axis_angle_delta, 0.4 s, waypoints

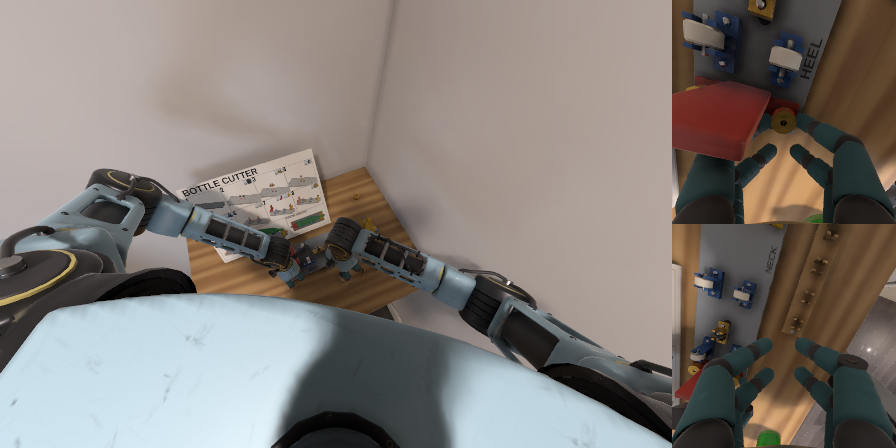R 307 41 130, 0 0 -100, -57 -82 0, 22, tips 19 -19 131, 19 19 131, -19 19 131, -19 -19 131. L 265 208 38, -1 1 -100, -63 -78 0, 21, tips 19 18 131, 19 -19 131, -19 -15 130, -19 14 129. Base. Camera 115 15 803, 44 10 -90, 22 -98 0

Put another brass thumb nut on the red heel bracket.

right position: 0.0 0.0 0.0; index: 0.0 0.0 0.0; middle: 0.0 0.0 0.0; ring: 0.0 0.0 0.0
left position: 0.0 0.0 0.0; gripper: 2.3; thumb: 0.0 0.2 0.0; index: 0.0 -0.2 0.0; middle: 0.0 0.2 -0.1; ring: 0.0 -0.2 -0.1
base: 0.0 0.0 0.0
